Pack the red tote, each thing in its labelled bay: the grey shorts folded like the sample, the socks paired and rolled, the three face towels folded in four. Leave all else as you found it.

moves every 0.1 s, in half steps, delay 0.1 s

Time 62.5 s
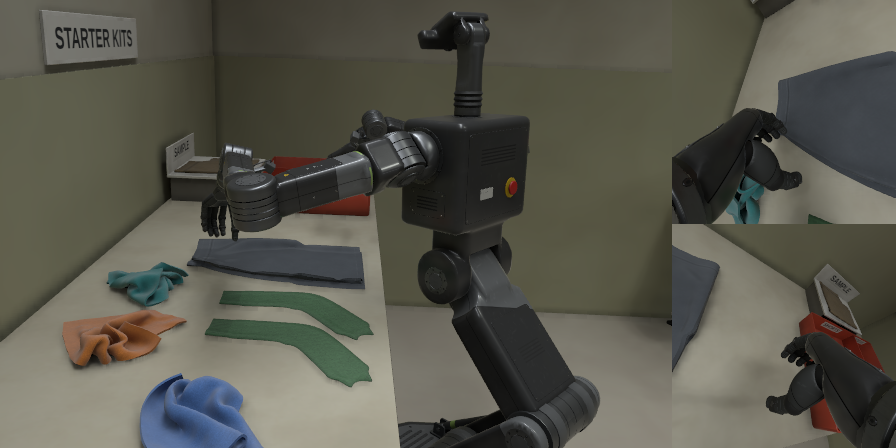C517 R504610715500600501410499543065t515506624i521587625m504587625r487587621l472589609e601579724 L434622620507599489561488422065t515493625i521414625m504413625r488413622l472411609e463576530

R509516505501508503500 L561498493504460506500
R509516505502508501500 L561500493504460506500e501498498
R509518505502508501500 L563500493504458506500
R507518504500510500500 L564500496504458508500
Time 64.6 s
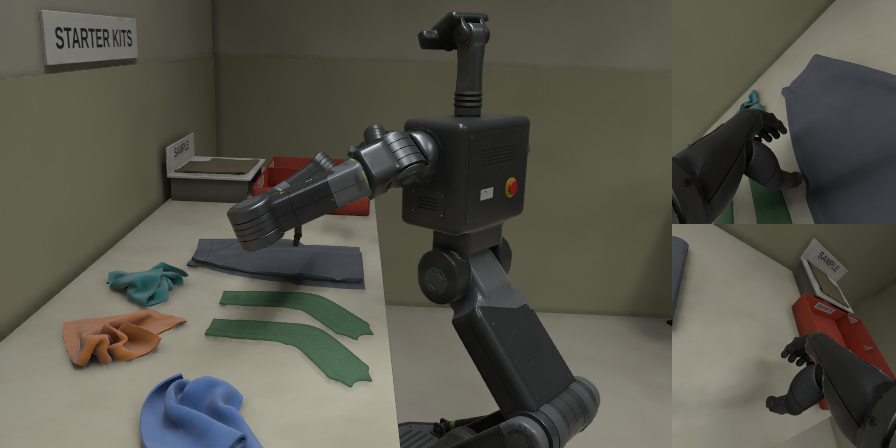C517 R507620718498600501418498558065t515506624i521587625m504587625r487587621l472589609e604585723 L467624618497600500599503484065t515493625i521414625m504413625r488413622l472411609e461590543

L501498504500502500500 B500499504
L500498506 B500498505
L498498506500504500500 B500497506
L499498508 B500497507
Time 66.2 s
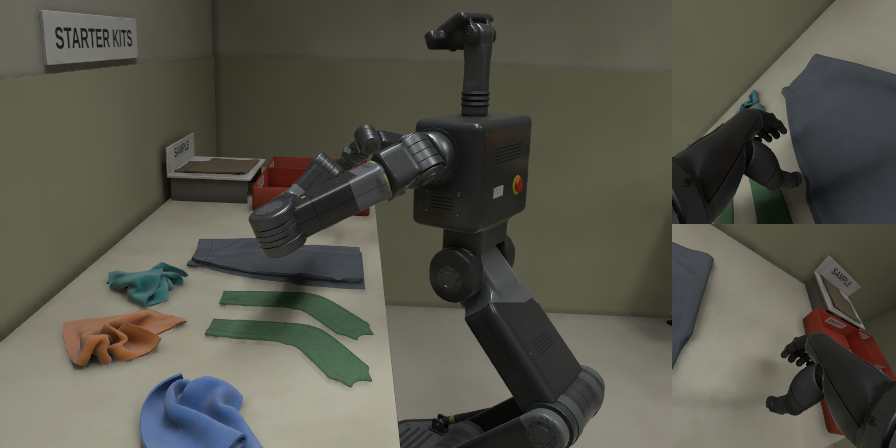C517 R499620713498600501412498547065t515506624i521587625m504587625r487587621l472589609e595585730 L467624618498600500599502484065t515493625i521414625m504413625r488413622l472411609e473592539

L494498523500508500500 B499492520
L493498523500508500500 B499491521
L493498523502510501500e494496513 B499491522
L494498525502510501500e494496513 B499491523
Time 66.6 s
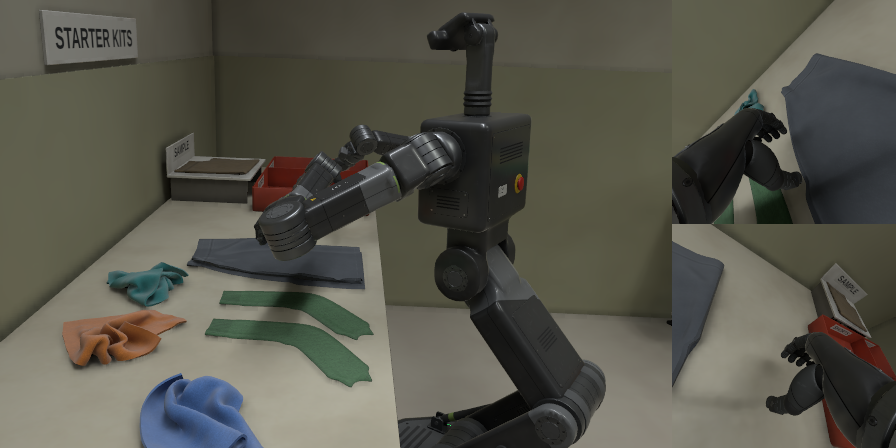C517 R495620710498600501409498542065t515506624i521587625m504587625r487587621l472589609e590585733 L467624618498600500599502484065t515493625i521414625m504413625r488413622l472411609e478592538

L491498527500510500500 B499491524
L491498527500510500500 B500490524
L491498527500510500500 B500490525
L493498529500512500500 B499490525
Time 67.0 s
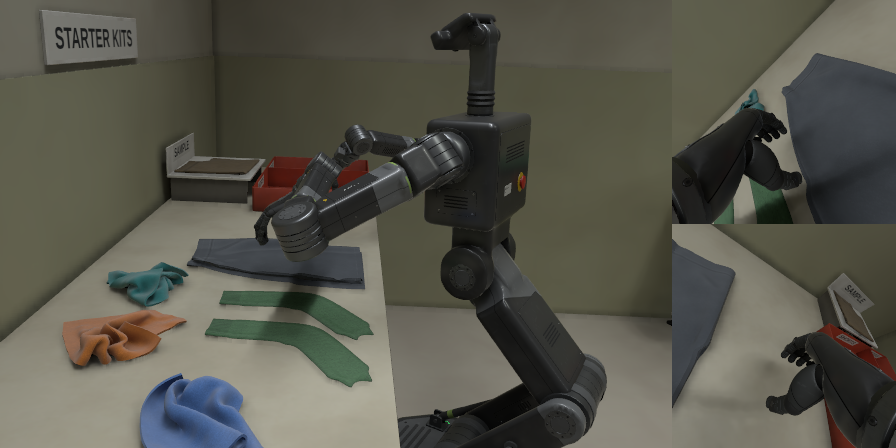C517 R491620707498600501407498536065t515506624i521587625m504587625r487587621l472589609e584585736 L467624618498600500599502484065t515493625i521414625m504413625r488413622l472411609e484592537

L491498529500512500500 B499489526
L493496527502512501500 B499489526
L493498529501510503500 B499489526
L492498531501510503500 B499490526
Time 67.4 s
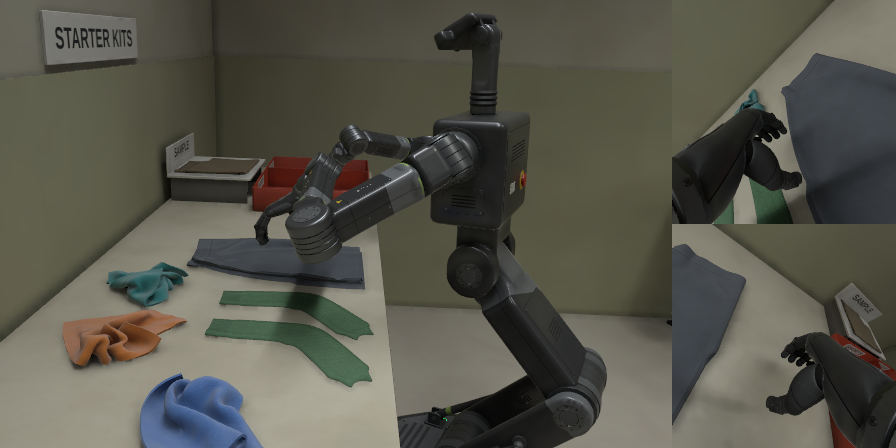C517 R487620703498600501404498529065t515506624i521587625m504587625r487587621l472589609e578585739 L467624618498600500599502484065t515493625i521414625m504413625r488413622l472411609e491593536

L491498529500512500500 B500490526
L491496529500512500500 B500489527
L489498528500512500500 B499489527
L492498531500510500500 B499489527
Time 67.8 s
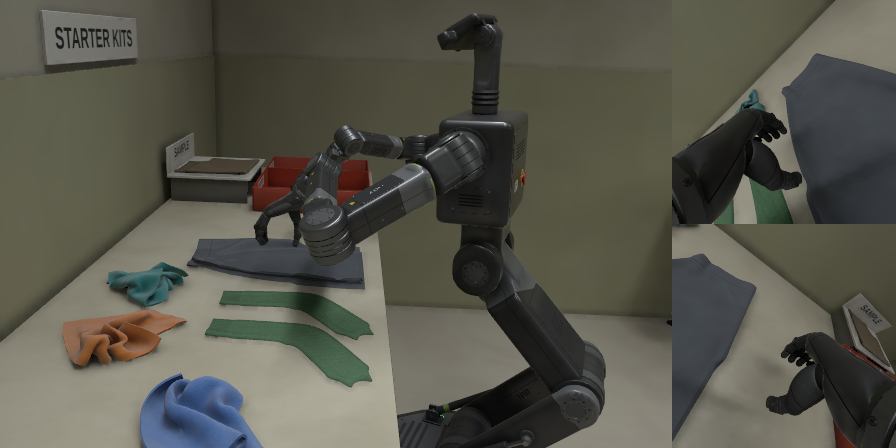C517 R483620699498600501403498522065t515506624i521587625m504587625r487587621l472589609e571585741 L467624618497600500599503484065t515493625i521414625m504413625r488413622l472411609e498593536

L493496529500510500500 B499489527
L493496529500512500500 B500489526
L490498530502512501500 B499490526
L489498528502512501500 B499490526
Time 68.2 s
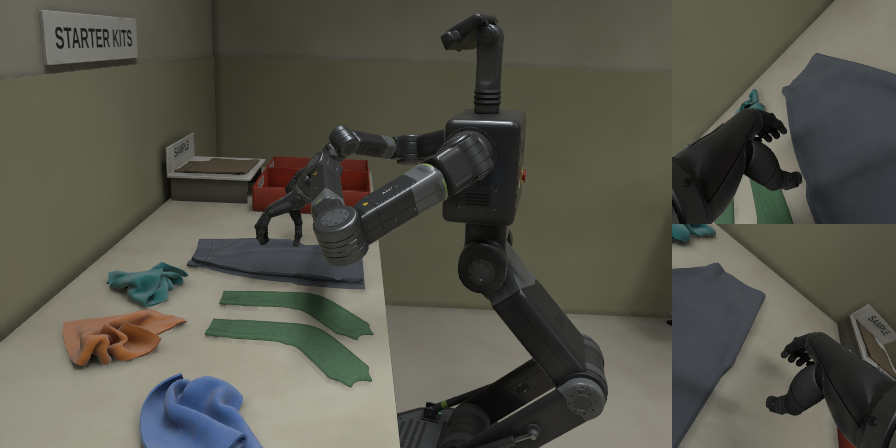C517 R479620694498600500401498514065t515506624i521587625m504587625r487587621l472589609e564585743 L468624618498600500599502484065t515493625i521414625m504413625r488413622l472411609e505594537

L491498527500510500500 B499490526
L493498527499510502500 B500489525
L493498529499510502500 B500490525
L491498529500510500500 B499490524
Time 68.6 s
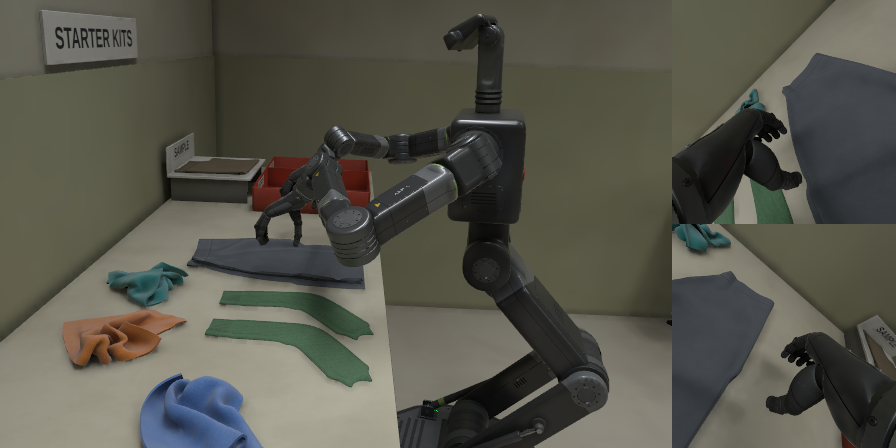C517 R476620689498600500400498506065t515506624i521587625m504587625r487587621l472589609e556585744 L467624618497600500599503485065t515493625i521414625m504413625r488413622l472411609e511594538

L491498527500510500500 B499491524
L492498525502510501500 B499490523
L494496525502510501500e489494513 B500491523
L493498523500510500500 B500491522
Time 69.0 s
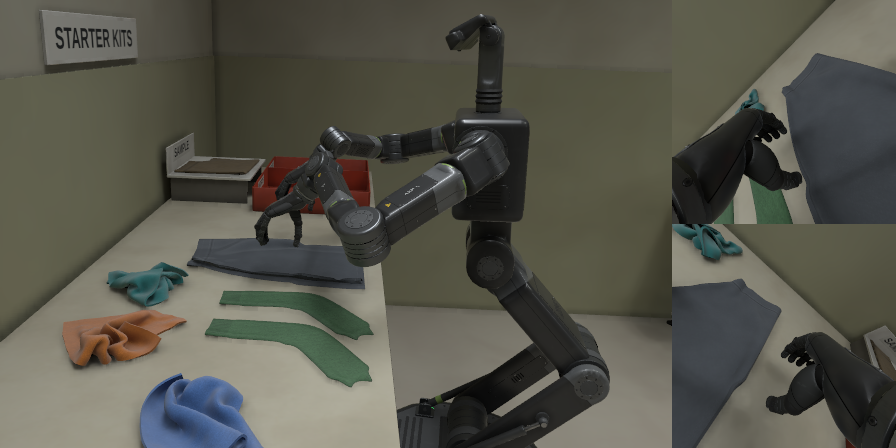C517 R473620685498600500400498500065t515506624i521587625m504587625r487587621l472589609e550585745 L467624618497600500599503485065t515493625i521414625m504413625r488413622l472411609e517595540

L492498525500510500500 B499492522
L493500521500510500500 B499492520
L493496521502508501500 B499492520
L496496520499508502500 B500492519
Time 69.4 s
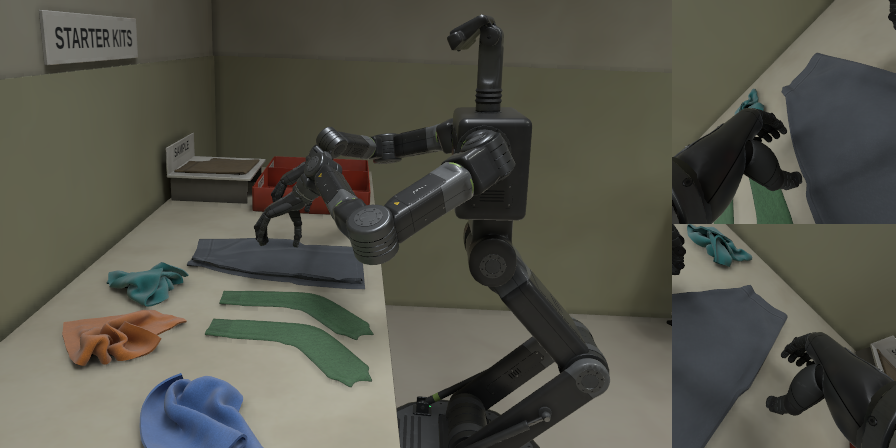C517 R471620680498600500400498494065t515506624i521587625m504587625r487587621l472589609e544585745 L467624617498600500599502484065t515493625i521414625m504413625r488413622l472411609e521594541

L493498521500508500500 B500493518
L494498519500508500500 B500493517
L494498517500506500500 B499493516
L497498516500506500500 B499494515
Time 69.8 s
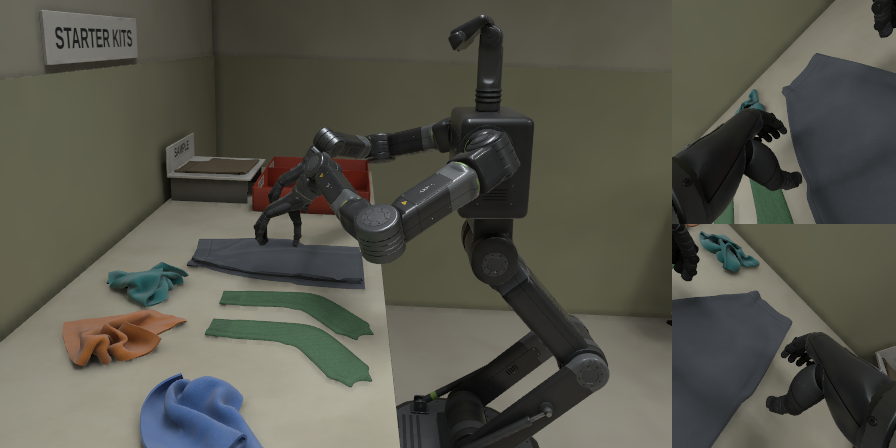C517 R469620677498600500401498489065t515506624i521587625m504587625r487587621l472589609e538585745 L467624617498600500599502484065t515493625i521414625m504413625r488413622l472411609e525594543

L497498516500506500500 B499495513
L496498511502506501500 B500495512
L496498511 B500495512
L496498511499504502500 B500496511
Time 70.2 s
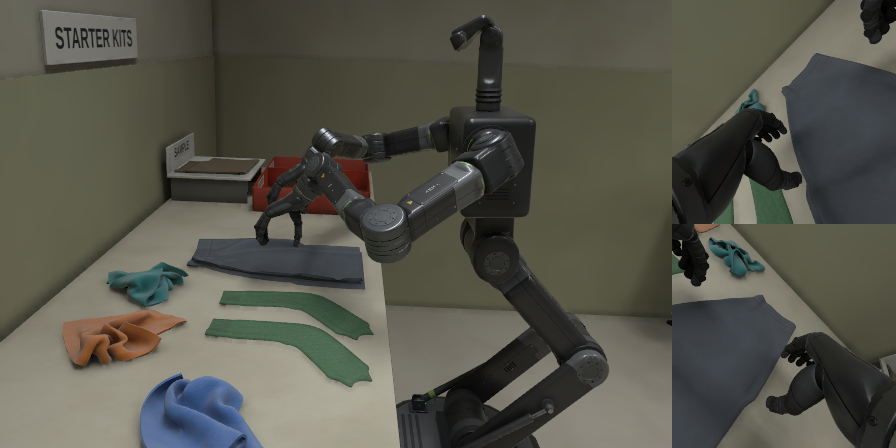C517 R468620674498600500401498485065t515506624i521587625m504587625r487587621l472589609e535585745 L467624617498600500599503484065t515493625i521414625m504413625r488413622l472411609e528594544

L498498512499504502500 B500496509
L499496508500504500500 B500497508
L500496506 B500497507
L498496506500502500500 B499498505
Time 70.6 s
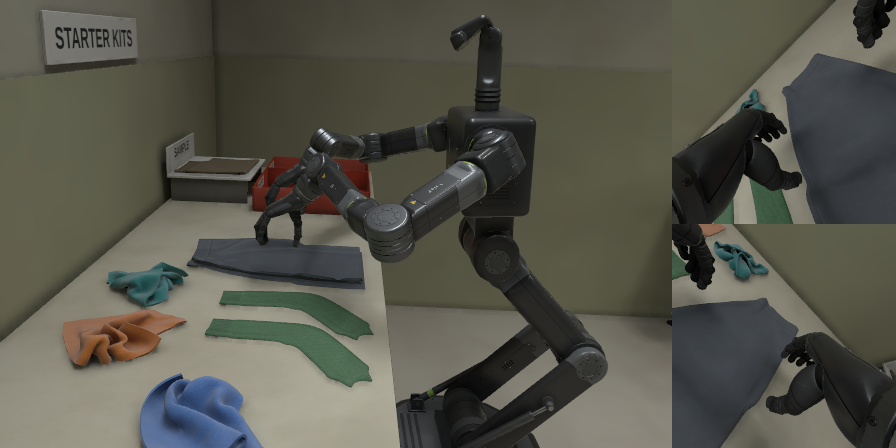C517 R468620672498600500402498482065t515506624i521587625m504587625r487587621l472589609e532585745 L467624618497600500599503485065t515493625i521414625m504413625r488413622l472411609e530594545

L499498504 B499498504
L501498503500502500500 B500499503
L502498501
hold
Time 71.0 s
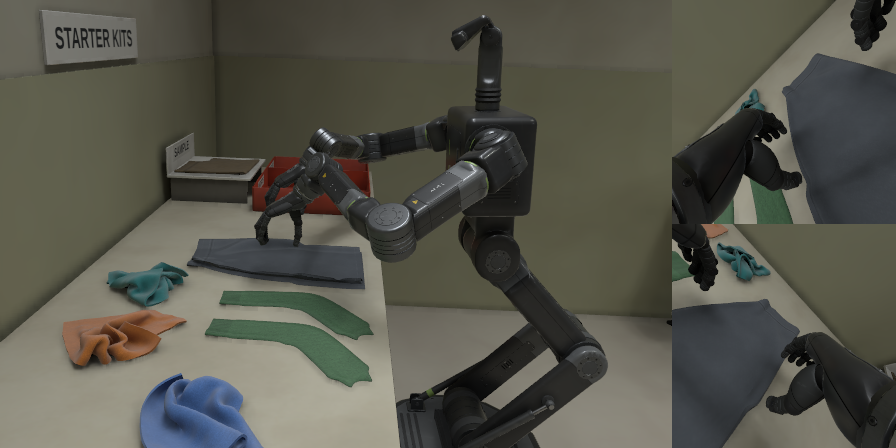C517 R468620671498600500402498481065t515506624i521587625m504587625r487587621l472589609e531585745 L467624618497600500599503485065t515493625i521414625m504413625r488413622l472411609e531594546

hold
hold
R503510499500502500500 L504508501
R502524501 L503520503500498500500
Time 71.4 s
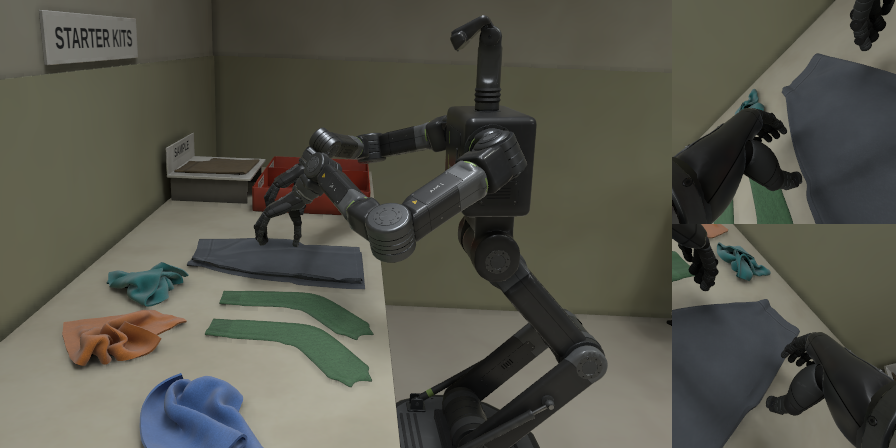C517 R467620671498600500402498481065t515506624i521587625m504587625r487587621l472589609e531585745 L467624618498600500599502485065t515493625i521414625m504413625r488413622l472411609e531594546

R503546499500504500500 L505536504500496500500
R503556499500506500500 L504546506500494500500
R504566499500508500500 L504554506500492500500
R503564499499508502500 L503554505
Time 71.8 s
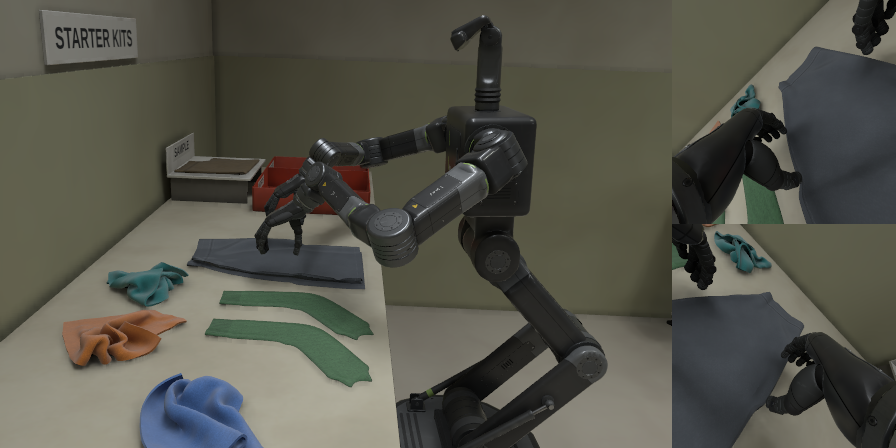C517 R467629671498600500401498484066t515506624i521587625m504587625r487587621l472589609e532589744 L468632618498600500599502487065t515493625i521414625m504413625r488413622l472411609e532597547

R502566501501506503500 L504554501499494502500
R502564501 L502552501
R502554501500502500500e508520494 L504544501
R502538501e505512497 L502530501
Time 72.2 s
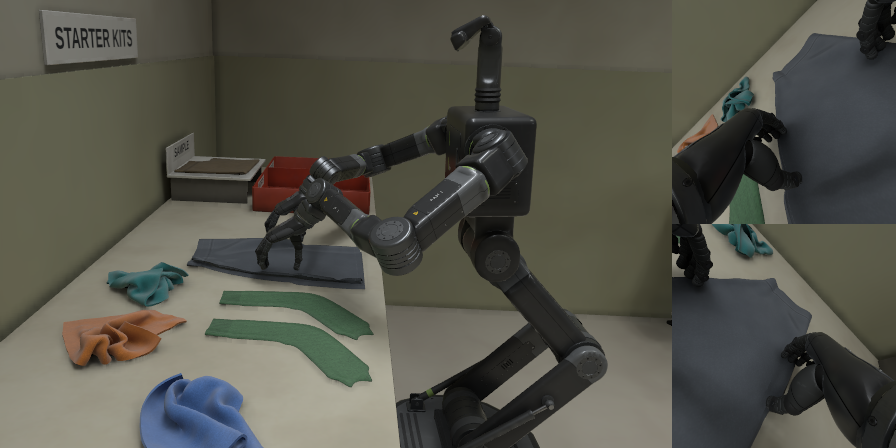C517 R467641671497600500401497488066t515506624i521587625m504587625r487587621l472589609e534595743 L468642619497600500600503491065t515493625i521414625m504413625r488413622l472411609e534602548

R503520499 L503516499
hold
hold
hold
hold
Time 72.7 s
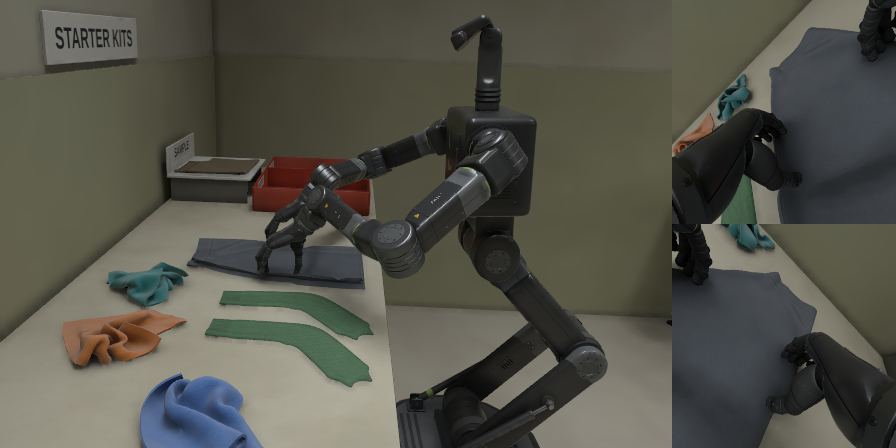C517 R468645671498600500401498488065t515507624i521587625m504587625r487587621l472589609e535597742 L468645619497600500600503491065t515493625i521414625m504413625r488413622l472411609e535604549

hold
R501498498 L501500498
R501498496 L501500496
Rt500501500 Lt499500499
R501498498
Rt501501500
hold
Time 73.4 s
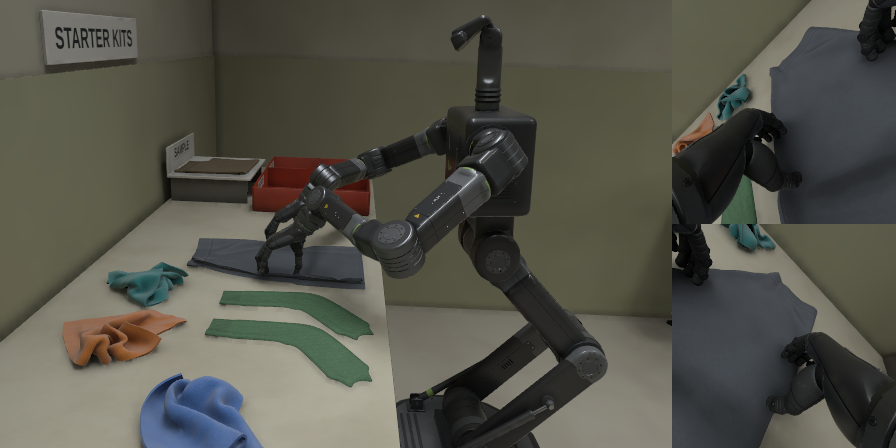C517 R467645671498600500401498488065t515507624i521587625m504587625r487587621l472589609e534597742 L468645618497600500600503491065t515493624i521414625m504413625r488413622l472411609e535604548

R502500501 L502500501
R502504501 L502504501
R502506501 Lt499499501
L503504499
hold
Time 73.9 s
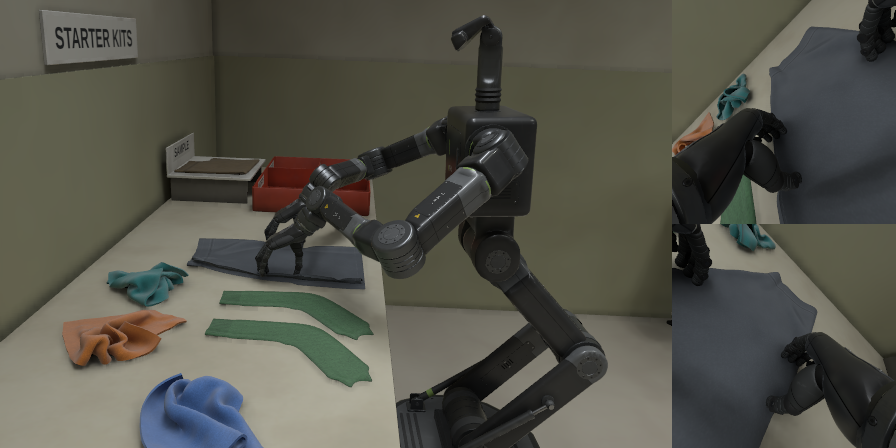C517 R467646671497600500401497488065t515507624i521587625m504587625r487587621l472589609e535597742 L468646619497600500600503491065t515493624i521414625m504413625r488413622l472411609e535604548

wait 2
Rt500506500i500495500m500495500r500495500l500497500 Lt500496500i500505500m500505500r500505500l500506500
hold
Ri500495500m500495500r500495500l500497500 Li500505500m500505500r500505500l500505500
Rt500506500i500495500m500495500r500495500l500496500 Lt500496500i500505500m500505500r500505500l500505500
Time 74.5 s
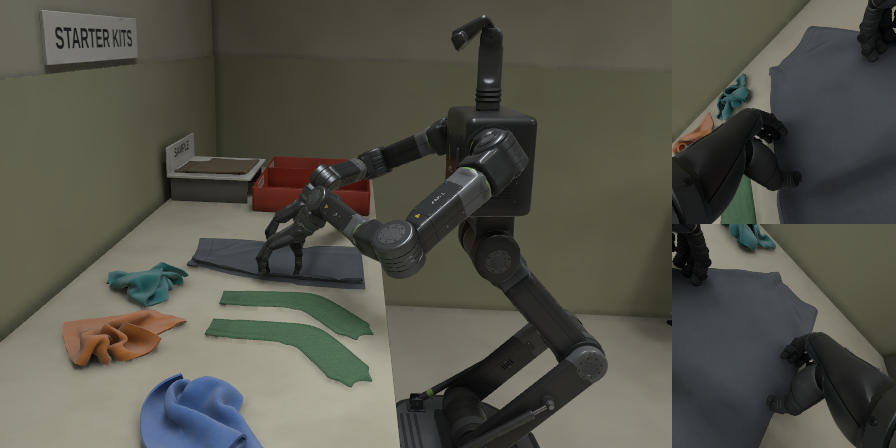C517 R467646671498600500401498488061t515508624i521583625m504584625r487583621l472586610e534597742 L468646619497600500600503491061t515492624i521417625m504417625r488416622l473416609e535604549

Ri500495500m500495500r500495500l500496500 Lt500495500i500505500m500505500r500505500l500505500
Ri500495500m500495500r500495500l500496500 Li500505500m500505500r500505500l500505500
Rt500505500i500495500m500495500r500495500l500497500 Lt500495500i500505500m500505500r500505500l500505500
Rt500505500i500495500m500495500r500495500l500496500 Lt500495500i500505500m500505500r500505500l500505500
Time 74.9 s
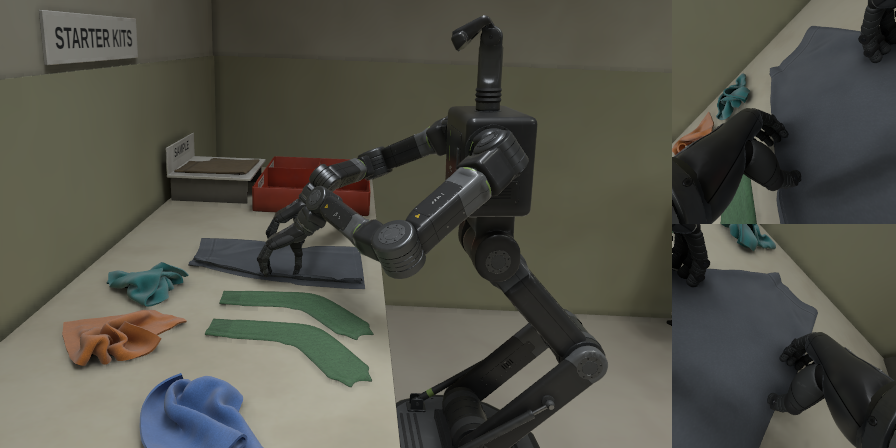C517 R467646671498600500401498488053t515511624i521578626m504579625r487578621l472581610e534597742 L468646619497600500600503491054t515491624i521422625m504422625r488422622l473422609e535604548

Rt501505500i500495500m500495500r500496500 Lt500494500i500505500m500505500r500505500l500505500
Rt501506500i500494500m500495500r500496500l500496500 Li500505500m500505500r500505500l500505500
Ri500494500m500495500r500496500l500496500 Lt500494500i500505500m500505500r500505500l500505500
Rt500506500i500494500m500495500r500496500l500496500 Lt501494500i500505500m500505500r500505500l500505500
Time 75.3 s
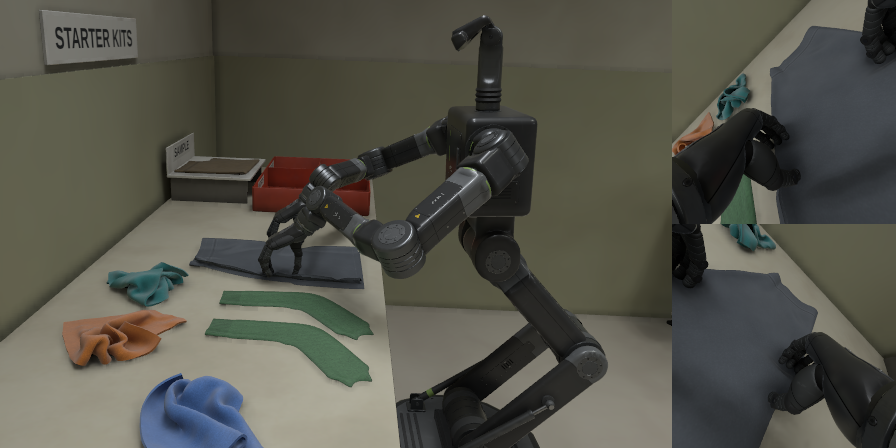C517 R467646671498600500401498488047t515512624i521574626m504574625r487573621l472578610e534597742 L468646619497600500600503491048t515489624i521426625m504426625r488428622l473428609e535604548

Rt500506500i500493500m500495500r500496500l500496500 Lt501493500i500505500m500505500r500505500l500505500
Rt500506500i500493500m500495500r500496500l500495500 Li500506500m500505500r500505500l500505500
R502504501t500506500i500492499m500495500r500496500l500495500 Lt500493500i500506500m500505500r500505500l500505500
Rt500506500i500492499m500495500r500496500l500495500 Lt500493500i500506500m500506500r500505500l500505500
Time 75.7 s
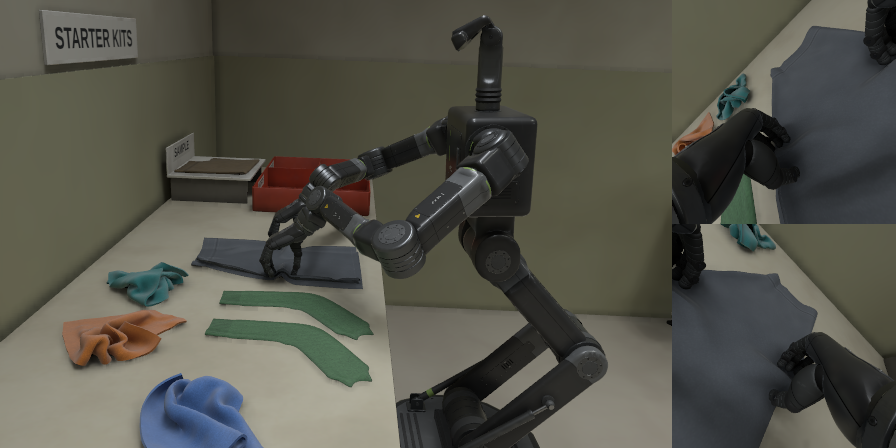C517 R467646671497600500401497488036t515516624i521566626m504568625r487567621l472571610e534597742 L468646618497600500600503490038t515485624i521432626m504432626r488435622l473435609e535604548

Rt500506500i500492499m500495500r500496500l500495500 Lt500493500i500507500m500506500r500505500l500505500
Rt500507500m500494500r500496500l500494500 Lt500492500i500507500m500506500r500505500l500505500
Rt501507500i500495500m500494500r500496500l500494500 Lt500492500i500507500m500506500r500505500l500505500
Rt501507500i500495500m500494500r500496500l501494500 Lt500492499i500508499m500506499r500505500l500505500
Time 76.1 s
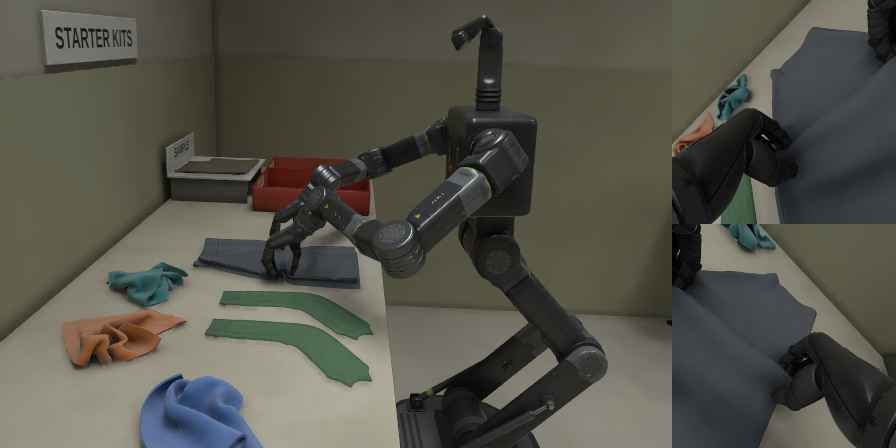C517 R467646671497600500401497488025t514520625i521558625m504562626r487562621l472565610e534597742 L468646619497600500600503490026t515480625i521439626m504439626r488441622l473441609e535604548

Rt501508500i500495500m500494500r500496500l501494500 Lt501491499i500508499m500506499r500505500l500505500
Rt500509499i500494499m500493499r500496500l500494500 Lt501492500i500508499m500506500r500505500l500505500
Rt500504499i500493499m500493499r500495500l500494500 Lt500493500i500507499m500505500r500505500l500505500
Rm500493499r500495500l500494500 Lt500497500i500507498m500506500r500505500
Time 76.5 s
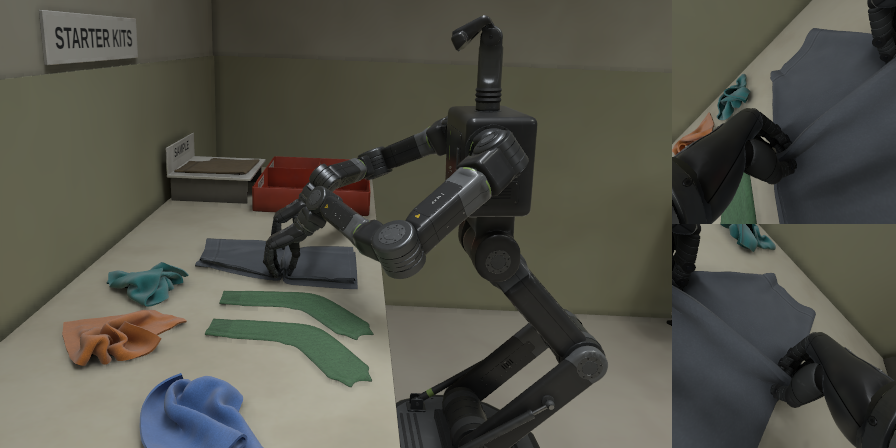C517 R467645671497600500401497488015t515525625i522554626m504556626r487557621l472557610e534597742 L468646619497600500599503491013t515474625i522447626m504446626r488448622l473448609e535604548

Ri499494498m500494499r500495500l500494499 Lm500507499r500504500
Rt500505499i499497499r500495500 Lt501487497i499506498m500503498
Rt501518496i499492497m500497498r500494500 Lt502474492i498512495m501505496
Rt502530491i498485494m501494496 Lt504462486i497518492m501508495
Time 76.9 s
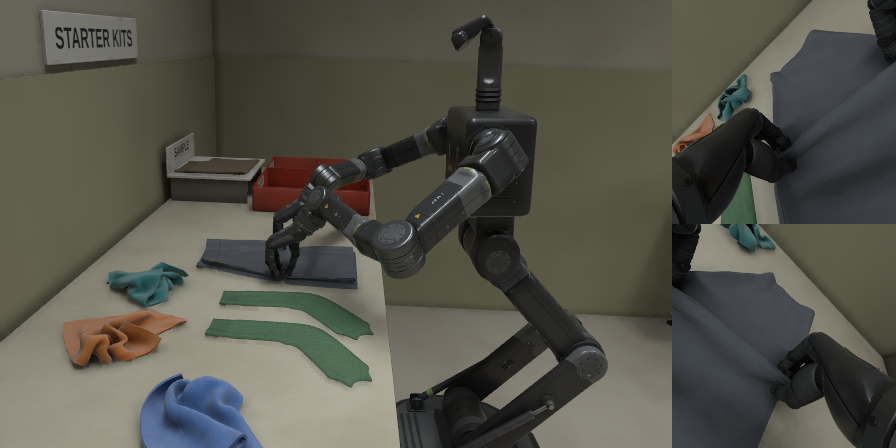C517 R467646671497600500401497488012t515524625i521550626m504550626r487551622l472550609e534597742 L468645619497600500599503490009t515474625i522450625m504450626r487453622l473451609e535604548

Rt504537485i498481491m501492495 Lt504462484i497520491m501510495
Rt503535485i497481490m501491495 Lt504462484
Rt503535485i497481490 Li497520490m501511494
Rm500491496
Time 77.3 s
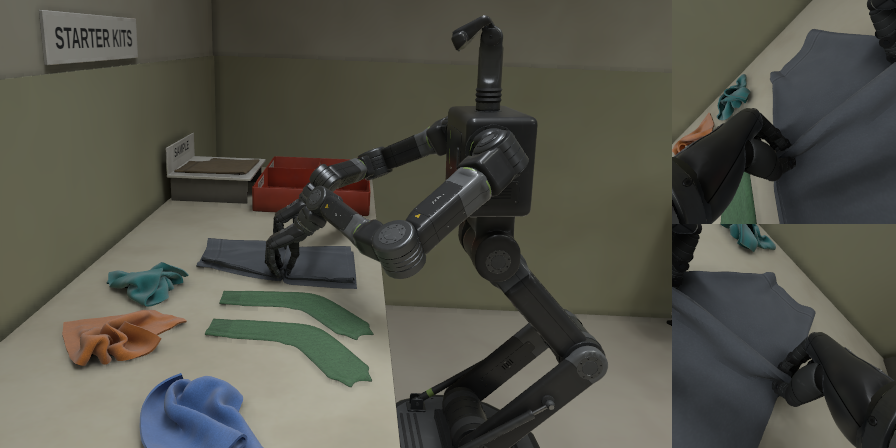C517 R468646671497600500401497488003t516531624i521549625m505549624r487548622l472549609e534597742 L468645619497600500599503490005t515470625i521451625m504449626r487453622l473451609e535604548

Lt505462483
Rm500490495
hold
Rt503535485 L501508498
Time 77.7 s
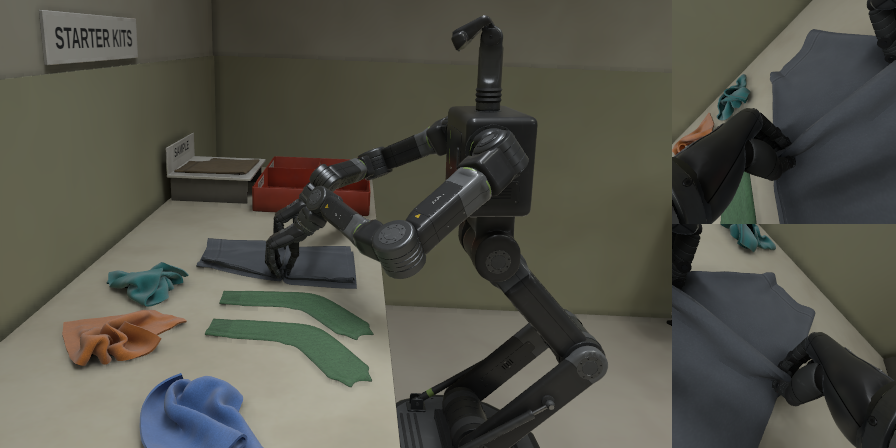C517 R468645671497600500401497488003t516531624i521549625m505549625r487548622l472549609e534597742 L468645619497600500599503490005t515469625i522450626m501449625r487453622l473451609e535604548

hold
hold
R499508502
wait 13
R502498501 L501498498
R502486501 L501486498
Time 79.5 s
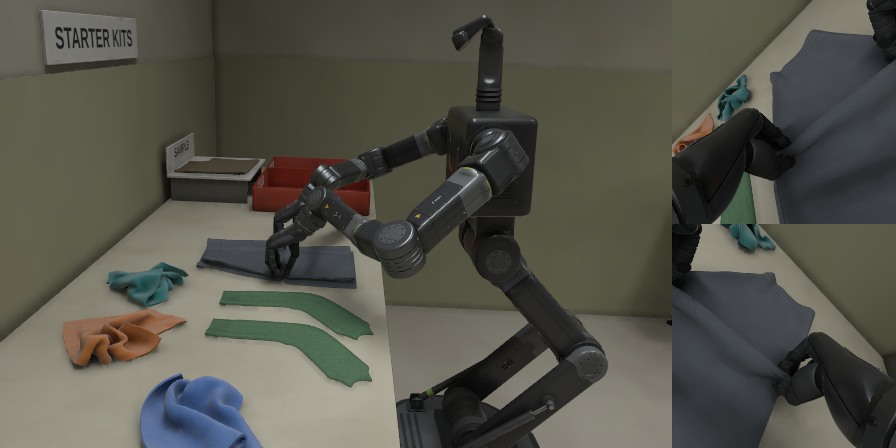C517 R467646671497600500401497488003t516532624i521549625m507549625r487548622l472549609e534597742 L468645619497600500599503490005t515469625i522450626m501449625r487453622l473451609e535604548

R499468502 L501468498e491482495
R499450502 L501452498
R502440501 L503440499
R504438499 L504438499
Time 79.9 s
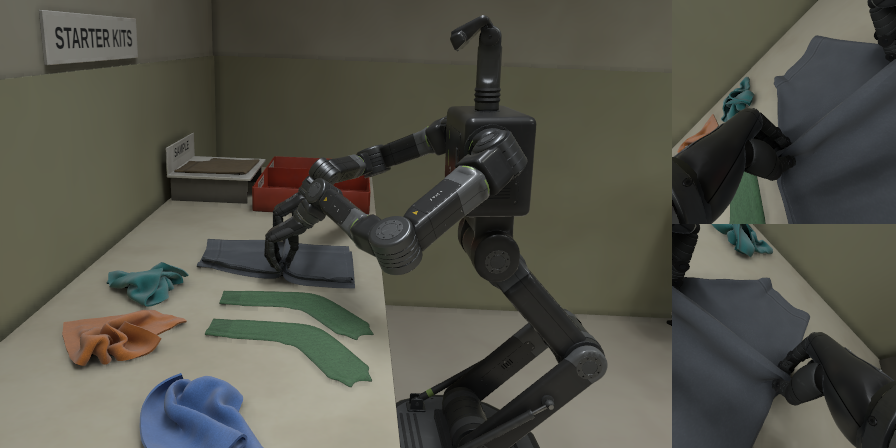C517 R467639671497600500401497488002t516532624i521550625m507549625r487547622l472549609e534595742 L468640618497600500600503491004t515469625i522449626m501449626r487453622l473451609e534602548

R502436501 L503436499
R502436501 L501438498
R502438501e487468502 L500438500
R502444501 L502442501
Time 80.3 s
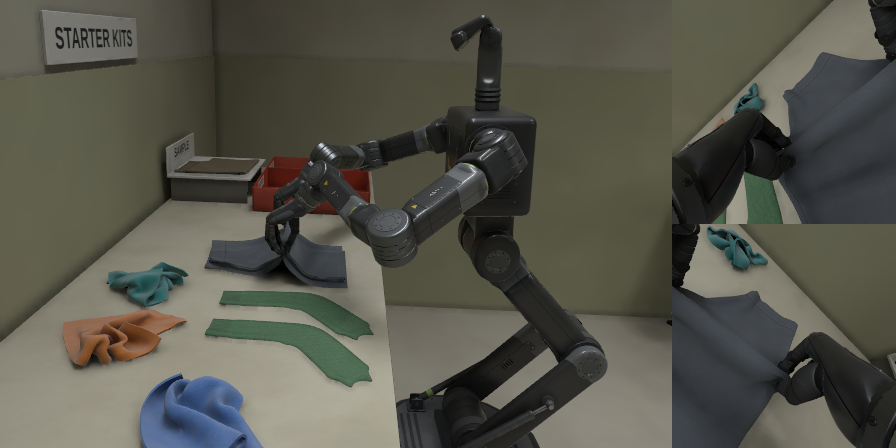C517 R467628671497600500401497488002t516532624i521550625m507549625r487547622l472549609e532591743 L468628618497600500600503491004t515469625i522449626m501449626r487453622l473451609e531597548

R502452501 L502452501
R503464499 L503464499
R503478499
hold
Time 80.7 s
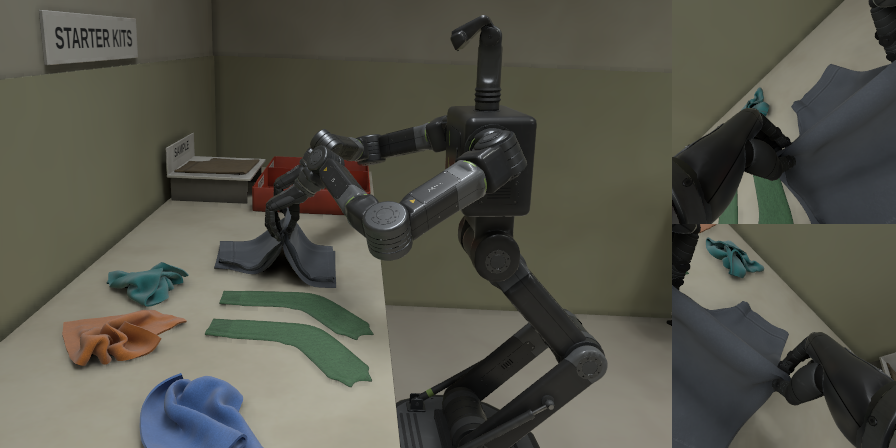C517 R467620671497600500401497488002t516532624i521550625m507549625r487547622l472549609e530586743 L468620618497600500600503491004t515469625i522449626m501449626r487453622l473451609e529594548

L502498501
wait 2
R502498501 L503498499
R502496501 L503496499
R502488501 L503488499
R502476501499500502500 L503476499
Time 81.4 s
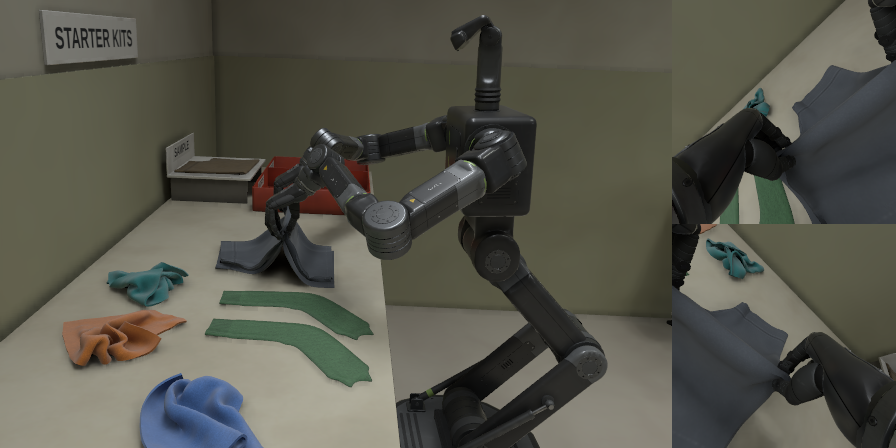C517 R467619671498600500401498488002t516532624i521550625m507549625r487547622l472549609e530586743 L468620618497600500600503491004t515469625i522449626m501449626r487453622l473451609e529593548

R502460501 L502458501501500503500e490478497
R502446501501502504500 L502446501501500504500
R502430501500502506500 L503430499501500504500
R503420499500500506500 L503422499501500504500
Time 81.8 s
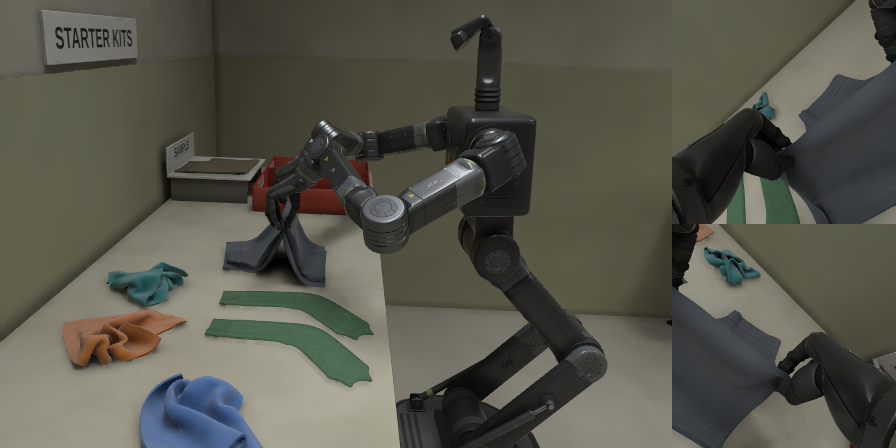C517 R467612671495600500401495489002t516532624i521550625m507549625r487547622l472549609e529583743 L468612619495600500599505491004t515469625i522449626m501449626r487453622l473451609e528590548

R504414499498498506500 L503412499500500506500
R504412499500500506500e486456498 L504412501500500506500
R504410499500500506500e487452496 L503410499500500506500
R503410499500500506500 L504410499500500506500
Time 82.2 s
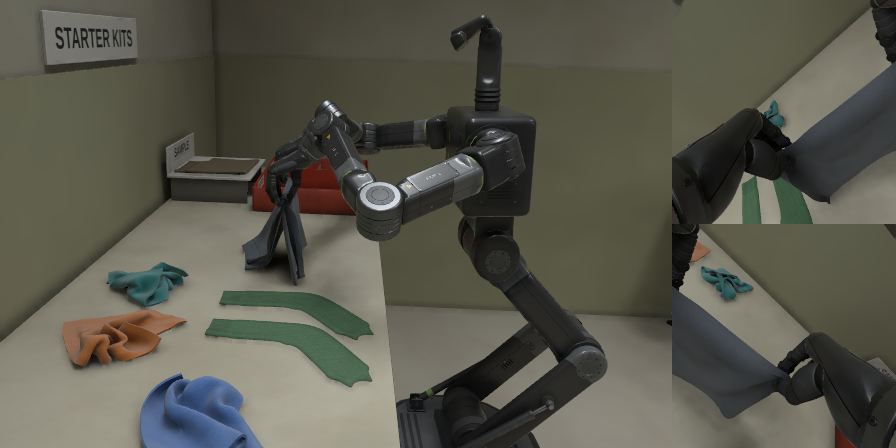C517 R467596671491600499401491489002t516532624i521550625m507549625r487547622l472549609e527577743 L468596619492600500599508491004t515468625i522449626m501449626r487453622l473451609e524584549

R502410501498500506500 L503410499501500509500
R500410500499500508500 L502412501501500509500
R499410502499500510500 L498412499501500509500
R497410501498500512500 L496410499501500511500e487450508
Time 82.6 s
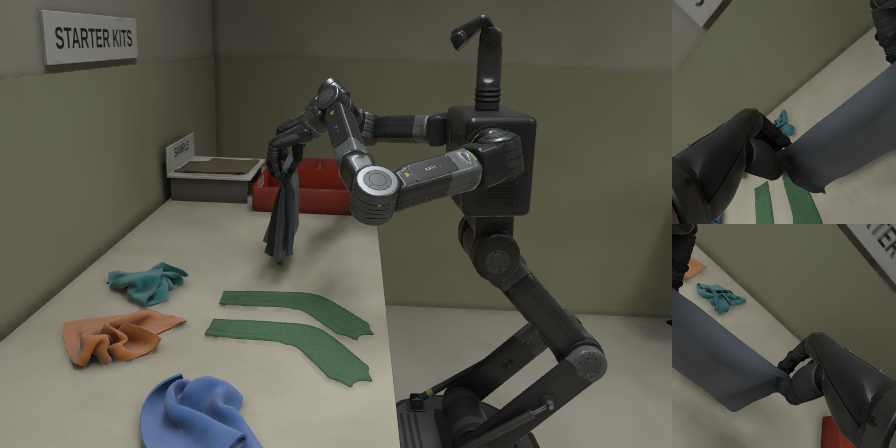C517 R467582671488599499401487489002t516532624i521550625m507549625r487547622l472549609e525569742 L468582618487599501599513491004t515468625i522449626m501449626r487453622l473451609e521576550

R496414501499500510500 L496412501501500511500e489450509
R494414500499500510500i497479490 L494414500501500511500e491452510
R494424500499500508500 L494424500501500509500
R494434500499500508500 L494436498501500509500
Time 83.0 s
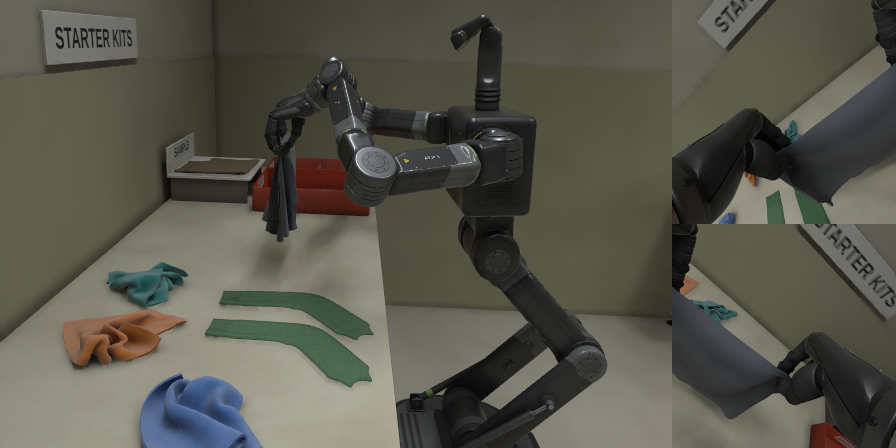C517 R465564671480598498403480489002t516532624i521550625m508550626r487547622l472549609e523561740 L466564619480598502598520491004t515468625i522449626m501449626r487453622l473451609e519566552

R496450499500500506500m497488495 L498450499
R498462499500500506500 L498462499501500504500
hold
R502490501t503535484
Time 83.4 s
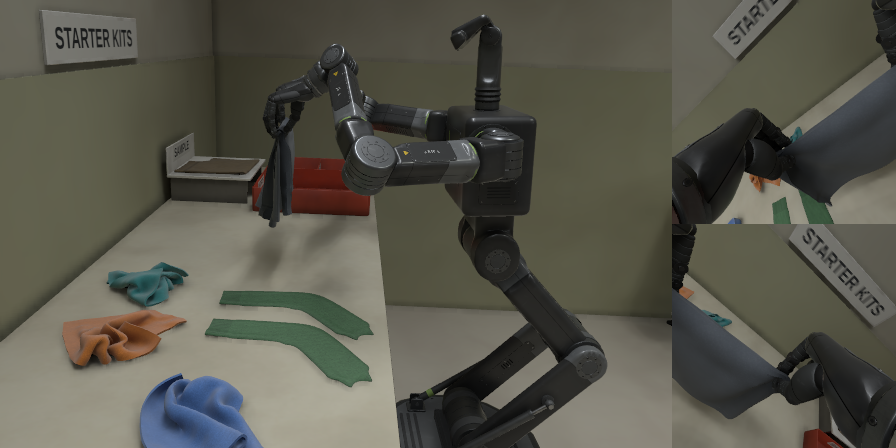C517 R464555671476597498404476489002t516532624i521549625m508549627r487547622l472549609e522556738 L465555619477597502597523491004t515468625i522449626m501449626r487453622l473451609e518561554

L503496499499500502500
hold
hold
hold
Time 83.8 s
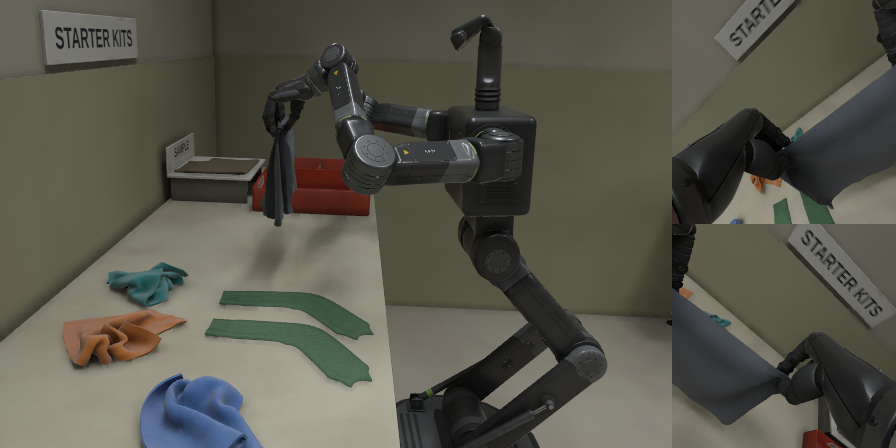C517 R464555671476597498404476489002t516532624i521549625m508549627r487547622l472549609e522556738 L465555618476597502597524491004t515468625i522448626m501449626r487453622l473451609e518561554

hold
L504496499
hold
hold
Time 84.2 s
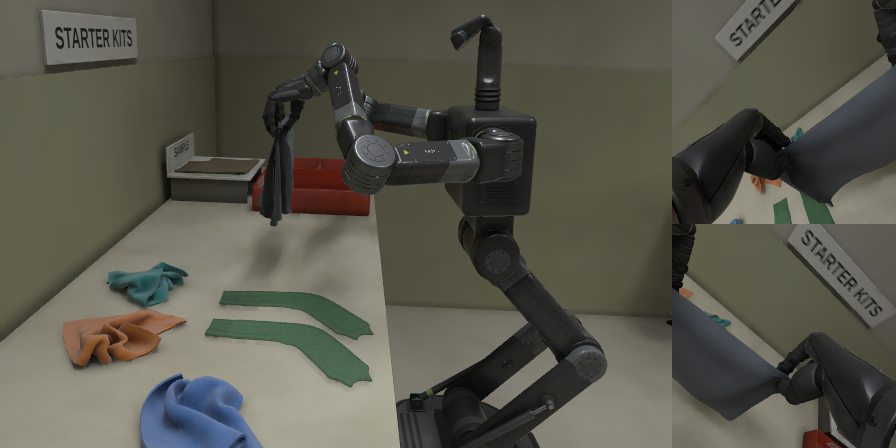C517 R464555671476597498404476489002t516532624i521549625m508549627r487547622l472549609e522556738 L465555618476597502597524491004t515468625i522448626m501449626r487453622l473451609e518561554

hold
hold
Li496523489
hold
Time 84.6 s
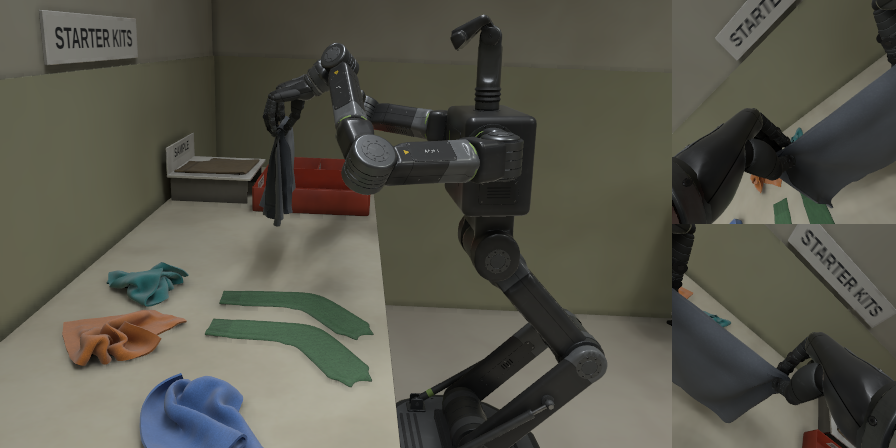C517 R464555671476597498404476489002t516532624i521549625m508549627r487547622l472549609e522556738 L465555618476597502597524491004t515468625i522448626m501449626r487453622l473451609e518561554

hold
Lm504512494
hold
hold
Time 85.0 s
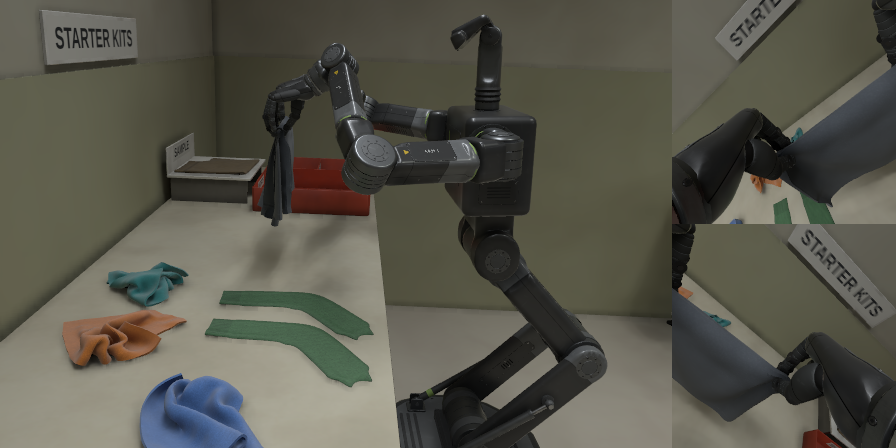C517 R464555671476597498404476489002t516532624i521549625m508549627r487547622l472549609e522556738 L465555618476597502597524491004t516468625i522448626m507448626r487453622l473451609e518561554

hold
Lm496512494
hold
hold
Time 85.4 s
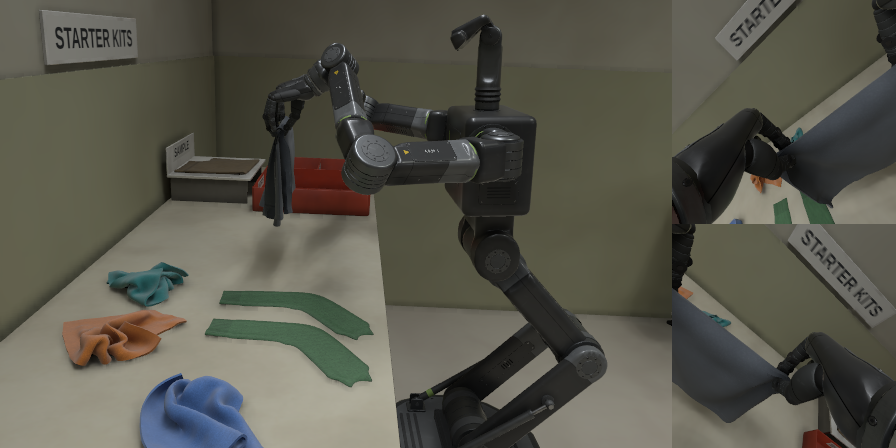C517 R464555671476597498404476489002t516532624i521549625m508549627r487547622l472549609e522556738 L465555618476597502597524491005t516468625i522449626m506448627r487453622l473451609e518561554

hold
hold
hold
hold
